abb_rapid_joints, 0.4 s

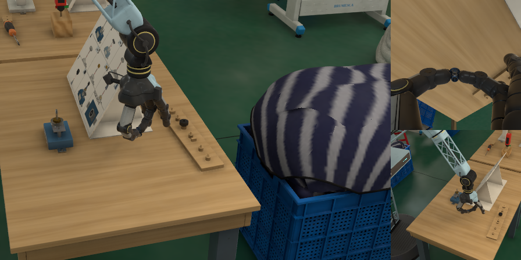R joints 7 46 2 98 -2 35 -39, 756 -60 110, 1 1 -100, 81 59 1, 12, tips 0 -21 158, 30 95 176, 0 15 160, -30 95 176. Torso joints 562. Camera 251 -1349 952, 40 76 -51, 90 -43 6
MoveAbsJ [6.7,46.4,2.4,97.8,-2.2,35.3,-39.5], vmax, fine, tool0;
g_MoveTo 11.9;
Set_thumb [0.0,-20.6,158.0];
Set_index [30.3,94.7,176.4];
Set_middle [0.0,14.5,159.9];
Set_ring [-30.3,94.8,176.1];
Set_torso [561.7];

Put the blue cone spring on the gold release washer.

MoveAbsJ [5.5,38.4,3.7,112.9,-4.7,28.8,-41.9], vmax, fine, tool0;
g_MoveTo 0.0;
Set_thumb [0.0,-15.8,155.7];
Set_index [30.3,94.6,176.5];
Set_middle [0.0,7.2,156.6];
Set_ring [-30.3,94.6,176.2];
